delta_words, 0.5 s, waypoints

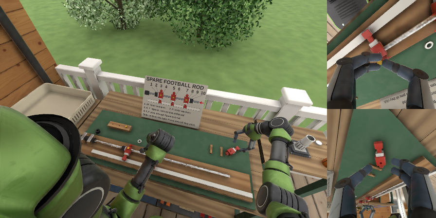R 429 750 420, -31 94 -15, 41 -1 -91, 42, tips 0 -30 145, 12 29 146, -12 29 146. L -44 744 369, 0 100 0, -57 0 83, 0, tips 0 10 128, 12 -8 129, -12 -8 130. Base. Head 29 47. Camera 837, 0 73 68, 100 0 0

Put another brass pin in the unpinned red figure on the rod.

R right 0i500500500m500500500 L right 1 down 6 away 1 tipaway 0 close 1t500497498i500502500m500504498 B500499500
